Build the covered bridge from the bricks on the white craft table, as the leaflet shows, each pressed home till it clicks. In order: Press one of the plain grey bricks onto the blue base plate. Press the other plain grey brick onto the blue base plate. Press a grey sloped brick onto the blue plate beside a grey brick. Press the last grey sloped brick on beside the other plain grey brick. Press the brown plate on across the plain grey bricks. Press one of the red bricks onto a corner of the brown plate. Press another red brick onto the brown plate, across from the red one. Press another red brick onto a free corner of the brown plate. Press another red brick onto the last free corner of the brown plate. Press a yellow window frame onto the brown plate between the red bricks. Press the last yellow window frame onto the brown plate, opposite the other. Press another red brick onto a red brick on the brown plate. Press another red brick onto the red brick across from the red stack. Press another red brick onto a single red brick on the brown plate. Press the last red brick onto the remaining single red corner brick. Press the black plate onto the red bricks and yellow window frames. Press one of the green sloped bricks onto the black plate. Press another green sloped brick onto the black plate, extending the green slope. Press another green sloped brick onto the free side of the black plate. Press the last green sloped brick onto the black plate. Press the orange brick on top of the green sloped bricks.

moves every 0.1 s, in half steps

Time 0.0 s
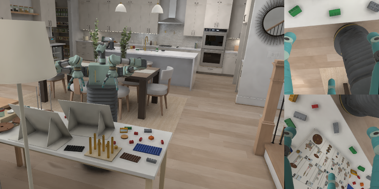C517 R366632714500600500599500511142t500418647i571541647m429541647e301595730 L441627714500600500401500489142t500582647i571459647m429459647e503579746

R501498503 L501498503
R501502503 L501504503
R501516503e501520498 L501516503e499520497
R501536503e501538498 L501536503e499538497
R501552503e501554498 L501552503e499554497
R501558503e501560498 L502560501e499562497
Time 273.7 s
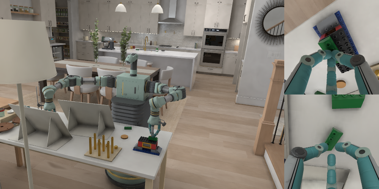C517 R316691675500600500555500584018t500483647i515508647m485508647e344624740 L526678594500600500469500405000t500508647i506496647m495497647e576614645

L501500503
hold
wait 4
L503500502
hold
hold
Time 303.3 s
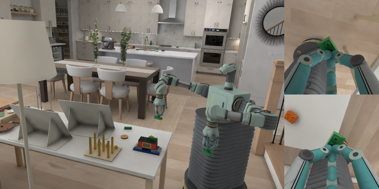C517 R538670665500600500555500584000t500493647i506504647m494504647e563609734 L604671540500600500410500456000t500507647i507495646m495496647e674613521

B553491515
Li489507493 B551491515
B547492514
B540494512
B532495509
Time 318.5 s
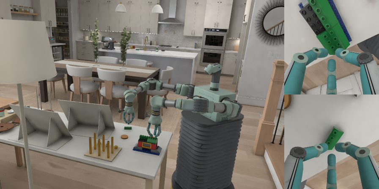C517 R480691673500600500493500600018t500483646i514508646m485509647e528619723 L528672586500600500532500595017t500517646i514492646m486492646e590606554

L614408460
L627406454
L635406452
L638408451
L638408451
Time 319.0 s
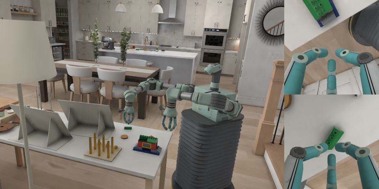C517 R480691673500600500493500600018t500483646i514508646m485509647e528619723 L552655577499600500532500595017t500517646i515491646m486492646e609593538

L640410452
L641410450
L641410450
L639410449
L638410451
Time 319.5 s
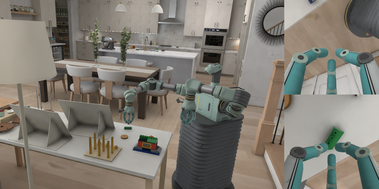C517 R480691673500600500493500600018t500483646i514508646m485509647e528619723 L579638568499600500532500595017t500517646i515491646m486492646e634585527

L638412451
L634414453
L624424459
L605438466
L571458476
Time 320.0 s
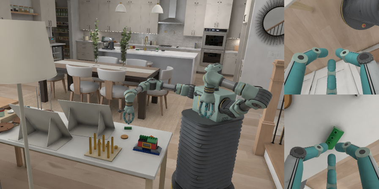C517 R480691673500600500493500600018t500483646i514508646m485509647e528619723 L603623559499600500532500595017t500517646i515491646m486492646e659582523

L539476486
hold
hold
hold
hold
hold
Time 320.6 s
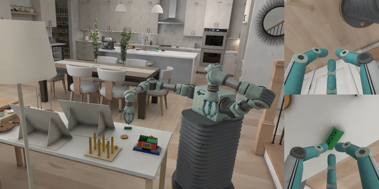C517 R480691672500600500493500600018t500483646i514508646m485509647e528619723 L606621558500600500532500595017t500517646i515491646m486492646e664581523

hold
L501498503
hold
hold
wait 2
R499514502
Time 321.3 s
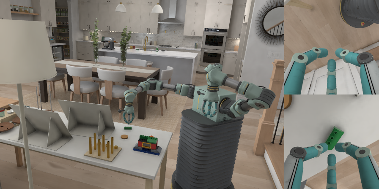C517 R480691672500600500493500600018t500483646i514508646m485509647e528619723 L605621558500600500532500595017t500517646i515491646m486492646e663581523

R496530502
R496542502
R498540503
hold
R502512501
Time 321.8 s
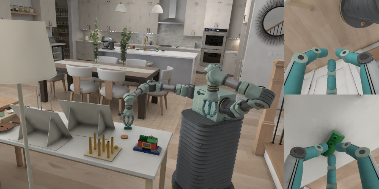C517 R479698673500600500493500600018t500483646i514508646m485509647e527623722 L605621558500600500532500595017t500517646i515491646m486492646e663581523

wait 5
R502498501
hold
R501498503
hold
hold
hold
Rt500503500i497498500m504497499
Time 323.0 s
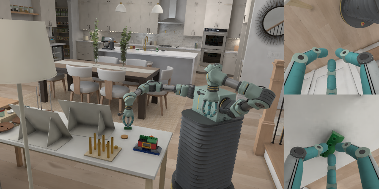C517 R479699673500600500493500600018t500483646i514508646m485509647e527623722 L605621558500600500532500595017t500517646i515491646m486492646e663581523

R503496499t500504500i496498500m505497499
Rt500504500i496498500m505497500
Rt500504500i496498500m504498500
Rt500504500i496498500m504498500
Rt500504500i496498500m504498500
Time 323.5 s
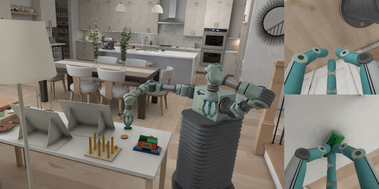C517 R479699673500600500494500600004t500490646i509505647m492505647e527623722 L605621558500600500532500595017t500517646i515491646m486492646e663581523

Rt500504500i496497500m504498500
Rt500504500i496497500m504498500
Rt500504500
Rt500503499i495498498m505497498
Rt500505498i493496496m507496496
Rt500508496i489494494m511494494
Rt500510494i486492491m514492491
hold
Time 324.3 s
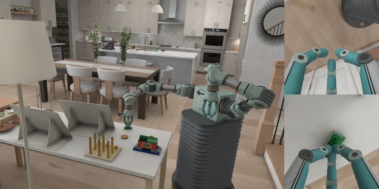C517 R479698673500600500493500600000t500492647i506504648m494504647e527623722 L605621558500600500532500595017t500517646i515491646m486492646e663581523

hold
Rt500510495
R503494499
R506472494498506499500
R508446484498514499500
R518426459498540499500
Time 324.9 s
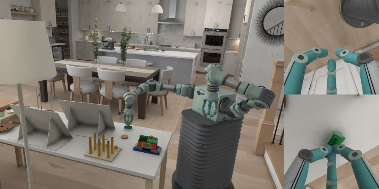C517 R479694672500600500498500600000t500492647i506504647m495504647e528622722 L605621558500600500532500595017t500517646i515491646m486492646e663581523

R525418436500566500500
R533424419500588500500
R533432415500600500500
R532444417500606500500
R530448420500608500500
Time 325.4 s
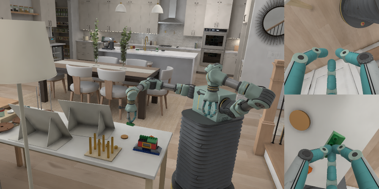C517 R485681657500600499554500584000t500492647i506504647m495504647e527616715 L605621558500600500532500595017t500517646i515491646m486492646e663581523

R530454425500610500500
R530458429500610500500e494496445
R529462431500610500500e493502442
R529464431500608500500e496500441
R529468431500608500500
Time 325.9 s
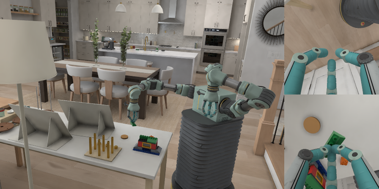C517 R490674643500600500596500528000t500492647i506504647m495504647e526614705 L605621558500600500532500595017t500517646i515491646m486492646e663581523

R527470432500608500500
R529472431500608500500
R527474430500608500500
R528478428500610500500
R528480428500610500500
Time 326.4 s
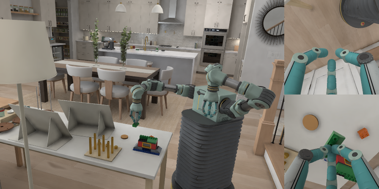C517 R495669629500600500590500457000t500492647i506504647m495504647e526613694 L605621558500600500532500595017t500517646i515491646m486492646e663581523

R529484426500610500500
R530486425500608500500
R531490423499608502500
R533492419499608502500
R535494413499608502500
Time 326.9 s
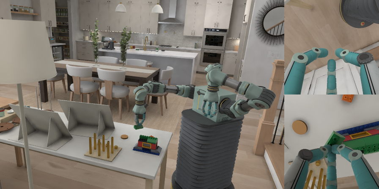C517 R500667615500600500546500411000t500492647i506504647m495504647e528614680 L605621558500600500532500595017t500517646i515491646m486492646e663581523

R538496408500608500500
R539500402500604500500
R539506402500596500500
R534518418500576500500
R526526439499552502500
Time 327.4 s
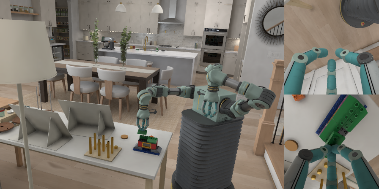C517 R507669595500600501478501403000t500492647i506504647m495504647e534617661 L606622558500600500532500595017t500517646i515491646m486492646e663581523

R515524464499530502500
R508516484
hold
hold
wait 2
R502498504
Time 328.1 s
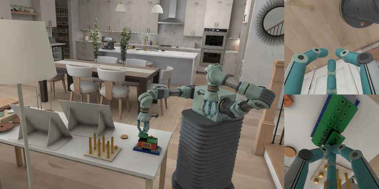C517 R509672591500600501469501405000t500492647i506504647m495504647e536619656 L605621558500600500532500595017t500517646i515491646m486492646e663581523

R502500504
R501506506498498499500
R500514507498496499500
R500522507
R500526507
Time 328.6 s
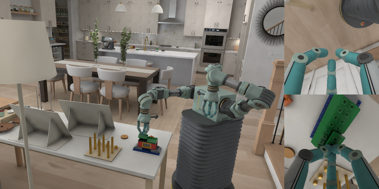C517 R509674592500600500470500405000t500492647i506504647m495504647e535621657 L605621558500600500532500595017t500517646i515491646m486492646e663581523

R503524507
R506520506
R507514504
R505510503
R502506504
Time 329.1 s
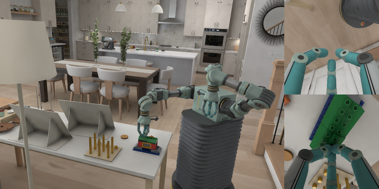C517 R509678592500600500470500405000t500492647i506504647m495503647e534624658 L605621558500600500532500595017t500517646i515491646m486492646e663581523

hold
hold
R502508504
R501516503
R502522501
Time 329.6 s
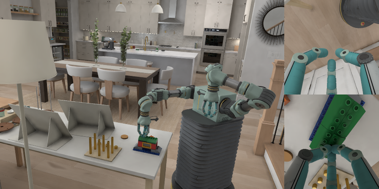C517 R509679592500600500470500405000t500492647i506504647m495503647e534624658 L606621558500600500532500595017t500517646i515491646m486492646e663581523

R502528501
R502534501
R500540500
R500540500
R502544501
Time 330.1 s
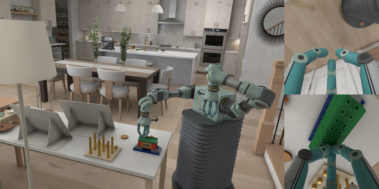C517 R509680592499600500470499405000t500492647i506503647m495503647e535625658 L606621558500600500532500595017t500517646i515491646m486492646e663581523

R502548501
R502550501
hold
R502548501
R502538501
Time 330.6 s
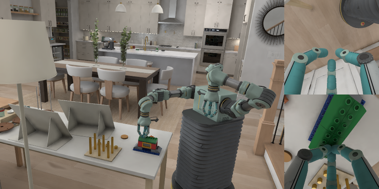C517 R509680592499600500470499405000t500492647i506503647m495503647e535625657 L606621559500600500532500595017t500517646i515491646m486492646e663582523

R501524503
R502510504
R502500504
R502498504
hold
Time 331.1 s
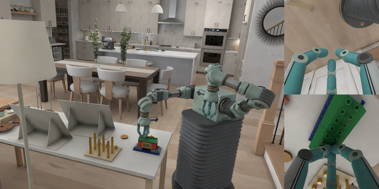C517 R509680592500600501470501405000t500492647i506503647m495503647e535625658 L605622558500600500532500595017t500517646i515491646m486492646e663581523

R502498504
hold
R502498504
Ri487492492
hold
Rt500505497i492495495m507495495
R502496504t500497499i502500498m498501498
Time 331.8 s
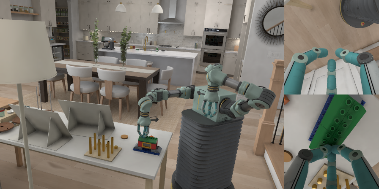C517 R509680592500600500470500404000t500492647i506504647m494504647e534625658 L605621558500600500532500595017t500517646i515491646m486492646e663581523

Rt500491500i508504500m492504500
R502492504i508505500m492505500
R504476509500498500500
R509460520498492499500t500497500e492486516
R522458549498474499500e476488551
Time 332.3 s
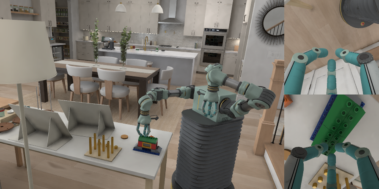C517 R509677593500600500471500404017t500483647i514508647m486508647e534623659 L605621558500600500532500595017t500517646i515491646m486492646e663581523

R538468580498454499500m499500500
R550488606500430500500
R558506620500414500500
R558526623500402500500
R558542620501398498500
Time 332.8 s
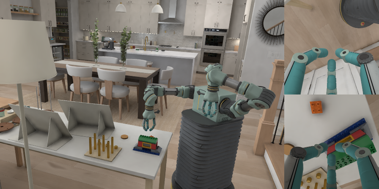C517 R518675611500600499514499401018t500483646i514509647m485508647e527623681 L605621558500600500532500595017t500517646i515491646m486492646e663582523

R556560614501402498500
R553572608501410498500
R541576586501432498500
R529572560501456498500
R518552532
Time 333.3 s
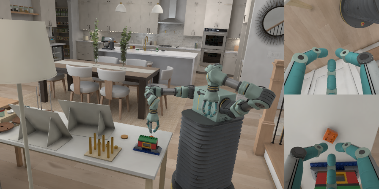C517 R526688630500600500564500423018t500483646i514509647m485508647e525630700 L605621558500600500532500595017t500517646i515491646m486492646e663582523

R509530515
R504510505500496500500
hold
hold
hold
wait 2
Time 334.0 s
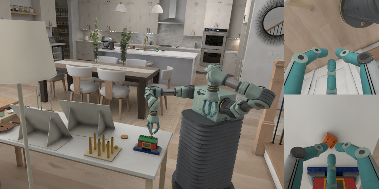C517 R527692632501600500568500426018t500483646i514509647m485508647e525632702 L605621558500600500532500595017t500517646i515491646m486492646e663582523

R500516500t500498500i503501500m498502500
R498532499499500502500
R500542500t500498500m498501500
R500540500
R502526501
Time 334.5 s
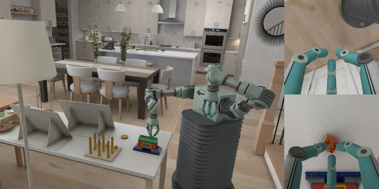C517 R527698631500600500567500426023t500480646i517510647m483510647e525635702 L605621558500600500532500595017t500517646i515491646m486492646e663582523

R502514501
hold
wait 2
Rt500504500i497499500m503499500
Rt500504499i495498498m504498498
Rt500505498i493497497m507496497
